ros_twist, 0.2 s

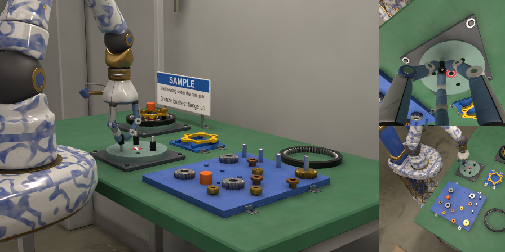R 398 155 891, 0 1 -100, 88 48 0, 11, tips 0 -13 146, 12 7 147, -12 6 146. Base. Camera -350 -1003 1223, 63 74 -22, 76 -65 0

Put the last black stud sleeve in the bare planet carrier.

twist: {linear: {x: -0.001, y: -0.001, z: -0.052}, angular: {x: 0.00, y: 0.00, z: 0.00}}
gripper: {position: 0.000}
thumb: {thumb_x: 0.000, thumb_y: 0.000, thumb_z: 0.000}
index: {index_x: 0.000, index_y: 0.000, index_z: 0.000}
middle: {middle_x: 0.000, middle_y: 0.000, middle_z: 0.000}
cmd_vel: {linear: {x: 0.000, y: 0.000}, angular: {z: 0.00}}
